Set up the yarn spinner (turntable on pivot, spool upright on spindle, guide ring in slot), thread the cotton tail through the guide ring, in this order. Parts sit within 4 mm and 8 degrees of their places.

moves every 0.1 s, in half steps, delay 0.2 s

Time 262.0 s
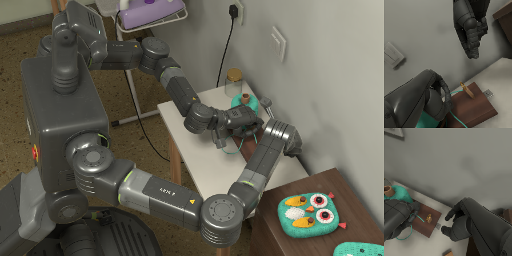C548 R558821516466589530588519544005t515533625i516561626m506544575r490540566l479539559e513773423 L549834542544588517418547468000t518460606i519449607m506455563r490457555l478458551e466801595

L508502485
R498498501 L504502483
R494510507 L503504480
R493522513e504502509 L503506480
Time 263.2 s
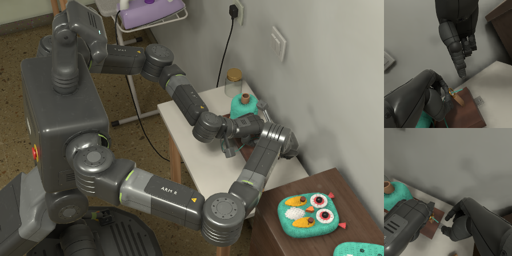C548 R557827519466589529588519544005t515533625i516561626m506544575r490540566l479539559e514775425 L553837536544588517418547468000t518460606i519449607m506455563r490457555l478458551e469801587

hold
R492508515
R489520526
R487528534
R488526532
R489526526
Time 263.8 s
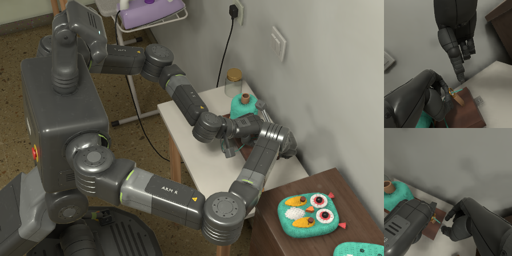C548 R556830522466589529588519544005t515533625i516561626m506544575r490540566l479539560e515776427 L553837536544588517418547468000t518460606i519449607m506455563r490457555l478458551e469802587

R491522520t500505500i500497500
R493514513t500507500i500495500
R494506507i500494500
Rt500506500i501494500
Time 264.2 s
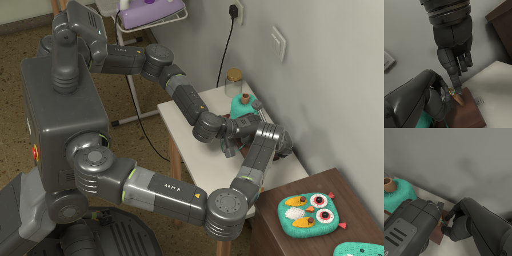C548 R554835527466589529588519544003t515535625i516560626m506544575r490540566l479539560e516779431 L553837536544588517418547468000t518460606i519449607m506455563r490457555l478458551e469801587

Rt500505500i501494500
Rt500507499i501494499
Rt500507499i501493498
Rt500506499i500496499
